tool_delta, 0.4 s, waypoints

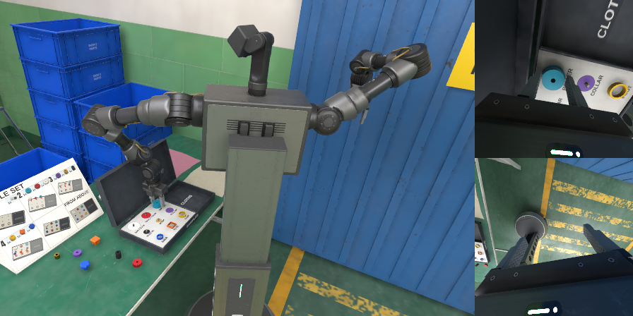R 578 546 1387, 0 100 0, 100 0 2, 110. L -314 988 1235, 6 99 13, 91 0 -42, 47. Base. Camera 1845, 4 50 87, 100 -8 0

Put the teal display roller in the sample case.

R500500500 L501500496500500500482 B500500500
